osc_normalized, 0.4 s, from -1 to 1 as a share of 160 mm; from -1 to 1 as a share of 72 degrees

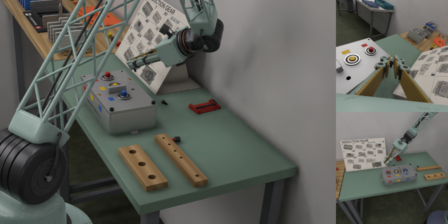R 646 -507 132, 74 43 -52, 59 -79 19, 12. Base. Camera -1006 161 869, 80 -39 -46, -41 -91 5

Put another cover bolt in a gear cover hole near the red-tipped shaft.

[0.147, 0.127, 0.048, 0.215, -0.107, -0.050, 1.00, 0.000, 0.000, 0.000]
